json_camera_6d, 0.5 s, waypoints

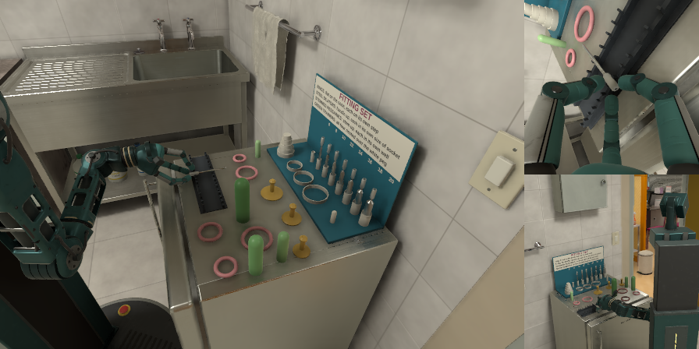R -233 -9 903, 75 32 58, -57 75 33, 20, tips 0 -19 153, 16 9 153, -16 9 152. Base. Camera 588, 2 -79 -61
{"arm": {"position": [-0.233, -0.009, 0.903], "rotation": [0.335, 0.579, -0.744, -0.574, 0.751, 0.326], "gripper": 0.020, "thumb": [0.000, -0.019, 0.153], "index": [0.016, 0.009, 0.153], "middle": [-0.016, 0.009, 0.152]}, "base": [0.000, 0.000, 0.000]}

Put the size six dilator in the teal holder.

{"arm": {"position": [-0.223, -0.004, 0.911], "rotation": [0.340, 0.580, -0.740, -0.575, 0.751, 0.324], "gripper": 0.016, "thumb": [0.000, -0.015, 0.153], "index": [0.012, 0.007, 0.153], "middle": [-0.013, 0.008, 0.153]}, "base": [0.000, 0.000, 0.000]}
